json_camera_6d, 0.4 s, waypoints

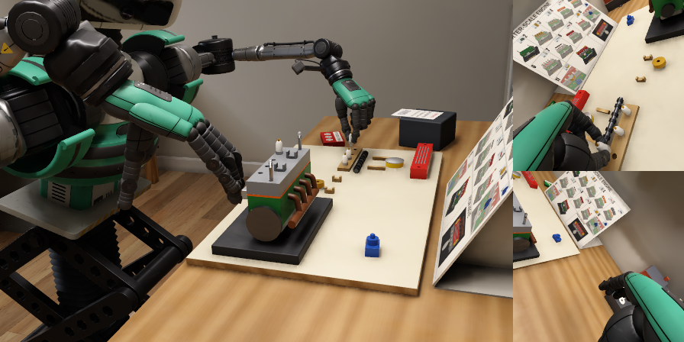R -86 24 628, 6 94 34, 99 -11 13, 96, tips 15 -12 123, 21 106 124, 4 106 125, -13 107 122, -28 104 102. L 227 -82 1349, 8 95 30, -49 -23 84, 0, tips 15 -36 124, 17 -57 126, 6 -44 68, -10 -40 60, -21 -39 55. Base. Camera 1256, -6 -94 -34
{"right": {"position": [-0.086, 0.024, 0.628], "rotation": [-0.157, -0.327, 0.932, 0.986, -0.110, 0.127], "gripper": 0.096, "thumb": [0.015, -0.012, 0.123], "index": [0.021, 0.106, 0.124], "middle": [0.004, 0.106, 0.125], "ring": [-0.013, 0.107, 0.122], "little": [-0.028, 0.104, 0.102]}, "left": {"position": [0.227, -0.082, 1.349], "rotation": [-0.870, 0.212, -0.446, -0.488, -0.229, 0.842], "gripper": 0.000, "thumb": [0.015, -0.036, 0.124], "index": [0.017, -0.057, 0.126], "middle": [0.006, -0.044, 0.068], "ring": [-0.010, -0.040, 0.060], "little": [-0.021, -0.039, 0.055]}, "base": [0.000, 0.000, 0.000]}

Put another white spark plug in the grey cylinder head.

{"right": {"position": [-0.086, 0.025, 0.627], "rotation": [-0.157, -0.327, 0.932, 0.986, -0.111, 0.127], "gripper": 0.096, "thumb": [0.015, -0.012, 0.123], "index": [0.021, 0.106, 0.124], "middle": [0.004, 0.106, 0.125], "ring": [-0.013, 0.107, 0.122], "little": [-0.028, 0.104, 0.102]}, "left": {"position": [0.190, -0.111, 1.272], "rotation": [-0.836, 0.223, -0.502, -0.544, -0.213, 0.812], "gripper": 0.000, "thumb": [0.017, -0.051, 0.119], "index": [0.019, -0.043, 0.120], "middle": [0.006, -0.044, 0.064], "ring": [-0.010, -0.041, 0.058], "little": [-0.021, -0.041, 0.052]}, "base": [0.000, 0.000, 0.000]}
